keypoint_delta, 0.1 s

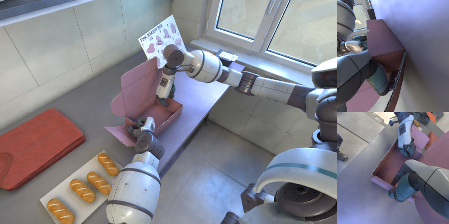R 31 687 713, 19 95 24, -60 31 -74, 4, tips 22 41 152, 24 75 153, 9 55 81. L -141 698 562, -77 40 49, -55 -5 -83, 0, tips 24 -45 133, 29 -64 135, 9 -56 78. Camera 738, 3 73 68, 100 -4 0

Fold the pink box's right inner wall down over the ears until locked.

R506501510486508482491502488t502528489i504476490m500500499 L498516498496487506496486506t502489495i501510494m500500500
